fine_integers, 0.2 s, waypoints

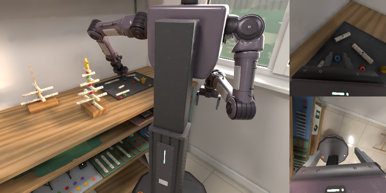R 307 -105 23, 0 0 -100, 0 -100 0, 110. L 484 607 51, 66 10 -74, 15 -99 0, 32. Base. Camera -751 -184 611, 80 39 -47, 43 -90 -1
30742,-10520,2271,31398,-3,-31,11000,48446,60681,5126,-28798,-2157,-11043,3212,0,0,0

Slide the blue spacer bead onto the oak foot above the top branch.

30757,-10519,2259,31407,-2,-17,11000,48394,60563,3571,-28698,-2103,-11098,3212,5,-6,-3
